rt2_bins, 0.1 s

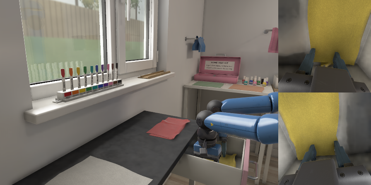R 354 -151 669, -13 0 -99, 99 -1 -13, 50. L 361 31 669, -12 1 -99, -98 13 12, 50. Base. Camera 260 771 1163, 48 -84 -23, -87 -50 0

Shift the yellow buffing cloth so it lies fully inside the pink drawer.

0 128 128 128 128 128 128 119 127 129 128 127 129 130 119 128 128 128
